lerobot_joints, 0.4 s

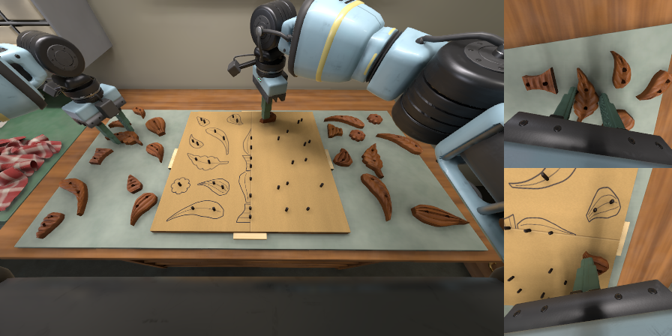R joints 131 5 -94 54 -83 91 -61, 641 -41 60, 1 1 -100, 94 33 1, 0. L joints 127 54 -92 82 92 -90 96, 589 385 29, 0 -1 -100, 93 -36 1, 43. Torso joints 289. Base. Head 0 55. Camera 220 0 378, 57 0 -82, 0 -100 0
{"right_j1.pos": 130.8, "right_j2.pos": 5.3, "right_j3.pos": -94.0, "right_j4.pos": 54.1, "right_j5.pos": -82.8, "right_j6.pos": 90.6, "right_j7.pos": -60.6, "right_grip.pos": 0, "left_j1.pos": 127.4, "left_j2.pos": 53.8, "left_j3.pos": -92.1, "left_j4.pos": 81.6, "left_j5.pos": 92.0, "left_j6.pos": -90.1, "left_j7.pos": 96.5, "left_grip.pos": 39, "t1.pos": 288.7, "forward.pos": 0.0, "left.pos": 0.0, "turn_left.pos": 0.0, "pan.pos": 0.0, "tilt.pos": 55.0}

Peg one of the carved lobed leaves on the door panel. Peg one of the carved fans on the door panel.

{"right_j1.pos": 128.1, "right_j2.pos": 5.1, "right_j3.pos": -95.2, "right_j4.pos": 53.5, "right_j5.pos": -84.1, "right_j6.pos": 88.2, "right_j7.pos": -61.0, "right_grip.pos": 0, "left_j1.pos": 127.2, "left_j2.pos": 53.2, "left_j3.pos": -92.2, "left_j4.pos": 80.6, "left_j5.pos": 92.1, "left_j6.pos": -90.1, "left_j7.pos": 96.0, "left_grip.pos": 30, "t1.pos": 287.9, "forward.pos": 0.0, "left.pos": 0.2, "turn_left.pos": 0.0, "pan.pos": 0.0, "tilt.pos": 55.0}
